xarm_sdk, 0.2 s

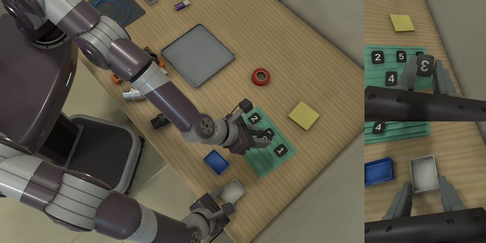R 660 -118 24, 41 58 -70, 81 -58 0, 49. L 711 56 138, 78 28 -56, 49 -83 26, 31. Camera 557 -217 875, -9 33 -94, 97 25 0
right.set_servo_cartesian([660.1, -118.4, 23.5, -179.7, -45.2, 54.0])
right.set_gripper_position(446)
left.set_servo_cartesian([710.8, 55.7, 138.5, 155.0, -51.5, 50.3])
left.set_gripper_position(277)

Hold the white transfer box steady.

right.set_servo_cartesian([660.2, -118.5, 23.5, -179.8, -45.2, 54.1])
right.set_gripper_position(425)
left.set_servo_cartesian([718.8, 40.9, 154.7, 149.1, -55.4, 47.8])
left.set_gripper_position(263)
